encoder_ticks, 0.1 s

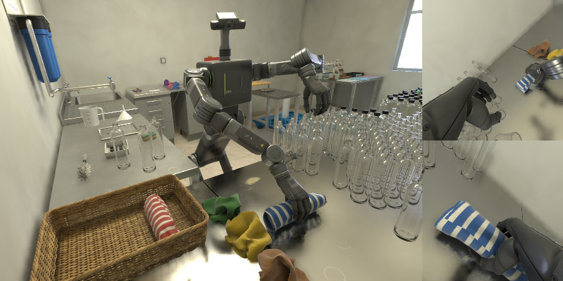R joints 76 24 -112 57 47 -33 71, 656 -197 37, 7 0 -100, 100 -4 7, 48, tips 18 12 124, 21 76 126, 4 74 126, -13 73 122, -28 74 109. L joints 98 23 -84 93 66 -78 59, 537 17 353, 0 0 -100, -98 22 0, 31, tips 15 -24 124, 21 -70 125, 4 -70 125, -13 -70 122, -28 -72 110. Torso joints 361. Base. Camera 1037 -816 604, -77 52 -38, 57 82 -4
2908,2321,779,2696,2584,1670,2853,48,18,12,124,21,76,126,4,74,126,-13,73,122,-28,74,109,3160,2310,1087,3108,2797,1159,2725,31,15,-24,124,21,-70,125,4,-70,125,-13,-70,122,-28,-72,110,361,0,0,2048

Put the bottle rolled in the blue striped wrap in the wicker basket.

2938,2333,776,2732,2606,1642,2842,33,18,47,116,21,55,122,4,62,122,-13,70,121,-27,72,109,3160,2310,1087,3109,2797,1159,2725,31,15,-24,124,21,-70,125,4,-70,125,-13,-70,122,-28,-72,110,362,0,0,2048
